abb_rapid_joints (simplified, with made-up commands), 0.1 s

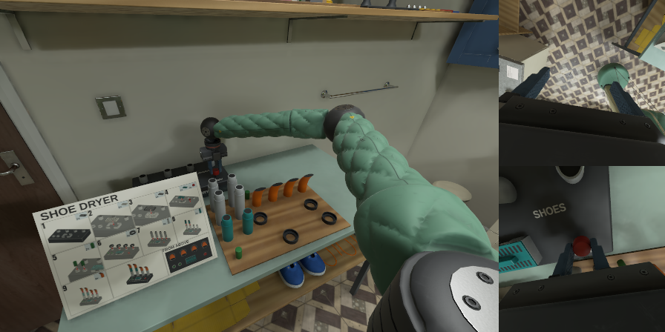R joints 90 49 -102 81 -89 78 -138, 893 -402 107, 0 0 -100, -17 -99 0, 30. L joints 20 116 -7 103 118 -97 8, 528 693 540, 0 0 -100, 0 -100 0, 110. Torso joints 684. Base. Head -35 33. Camera 134 -50 664, 68 -49 -54, -58 -81 1
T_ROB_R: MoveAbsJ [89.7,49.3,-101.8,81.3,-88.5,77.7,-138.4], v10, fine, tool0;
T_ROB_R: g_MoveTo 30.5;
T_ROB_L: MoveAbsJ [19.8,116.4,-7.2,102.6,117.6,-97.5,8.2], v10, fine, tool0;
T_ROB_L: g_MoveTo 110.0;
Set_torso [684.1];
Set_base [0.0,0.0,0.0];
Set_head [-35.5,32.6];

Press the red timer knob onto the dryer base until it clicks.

T_ROB_R: MoveAbsJ [89.5,49.0,-101.8,81.0,-88.6,77.6,-138.4], v30, fine, tool0;
T_ROB_R: g_MoveTo 19.9;
Set_head [-35.4,32.6];
